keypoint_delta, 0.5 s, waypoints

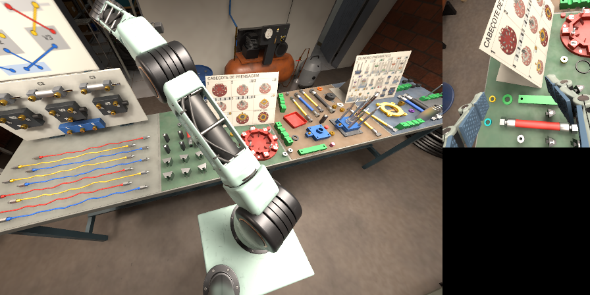R -183 350 649, 53 79 31, 52 -1 -86, 85. Base. Camera 702, 0 82 58, 100 0 0

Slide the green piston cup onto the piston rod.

R544648527408495518484496599
